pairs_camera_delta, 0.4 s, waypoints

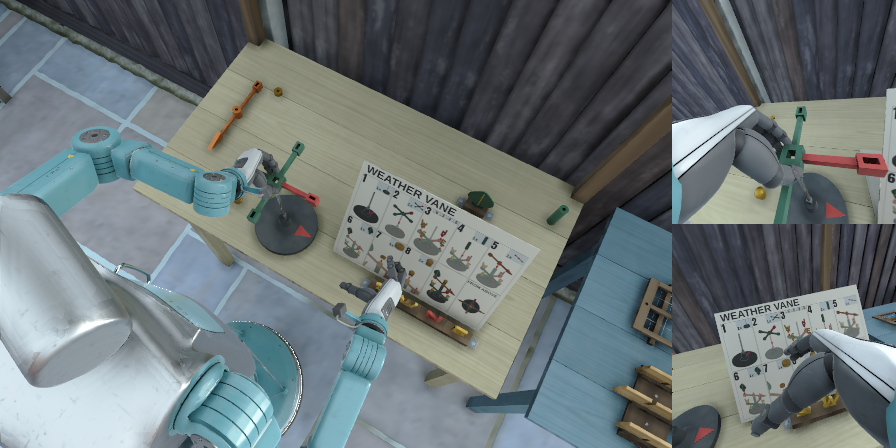R 71 109 1094, -35 -40 85, 88 -44 15, 96, tips 15 -12 123, 21 106 124, 4 106 125. L -140 -100 1120, 43 28 86, 9 93 -35, 30, tips 15 -22 124, 21 -68 125, 4 -66 125. Base. Camera 1266, -1 -35 -94

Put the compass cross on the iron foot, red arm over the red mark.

R: position x=-4 y=-2 z=+1 rotation rx=+0.0 ry=-0.6 rz=-1.6 thumb thumb_x=+0 thumb_y=+0 thumb_z=+0 | L: position x=+1 y=+16 z=-4 rotation rx=+0.1 ry=-0.6 rz=-0.5 grip=-15 thumb thumb_x=+2 thumb_y=-26 thumb_z=-7 index index_x=-1 index_y=+17 index_z=-5 middle middle_x=+1 middle_y=+9 middle_z=-3
